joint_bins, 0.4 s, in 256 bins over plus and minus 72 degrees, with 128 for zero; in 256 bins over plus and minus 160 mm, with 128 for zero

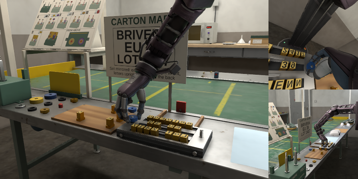R joints 90 27 -129 82 -41 64 61, 415 -99 31, 0 -1 -100, -85 53 0, 22, tips 15 21 104, 20 55 106, 5 56 105, -9 36 47, -18 35 43. Torso joints 644. Base. Camera -53 -371 242, 84 48 -24, 49 -87 -1

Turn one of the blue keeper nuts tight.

130 150 126 155 118 77 192 20 127 128 127 128 128 128 128 128 128 128 128 128 128 128 128 128 128 128 128
